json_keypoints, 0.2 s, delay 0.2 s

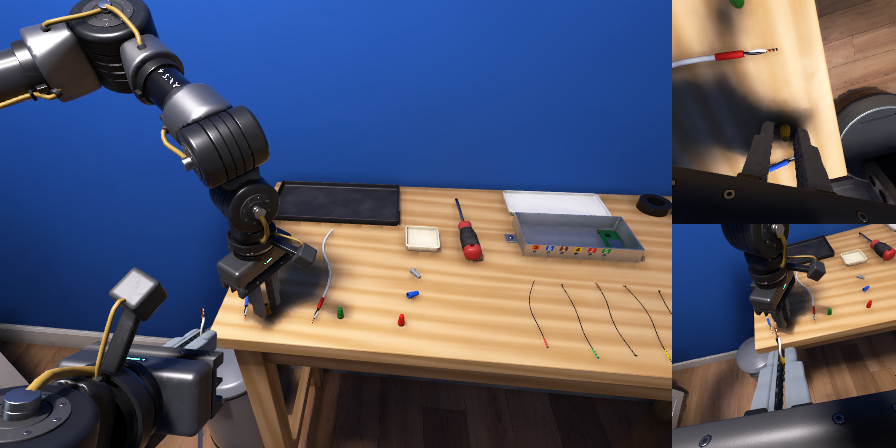R 540 196 186, 0 82 -57, 100 0 0, 5. L 533 391 23, 0 0 -100, -50 -87 0, 22. Camera 721 -33 526, -12 78 -61, 99 13 -4
{"right": {"points": [540.0, 97.5, 254.2, 527.6, 195.9, 185.6, 552.3, 195.9, 185.6]}, "left": {"points": [533.3, 390.4, 143.5, 522.8, 372.3, 23.5, 543.7, 408.7, 23.5]}}

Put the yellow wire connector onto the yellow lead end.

{"right": {"points": [539.8, 97.3, 254.4, 529.7, 195.7, 185.8, 549.8, 195.7, 185.8]}, "left": {"points": [533.2, 390.6, 138.2, 523.0, 372.5, 18.2, 543.8, 408.9, 18.3]}}
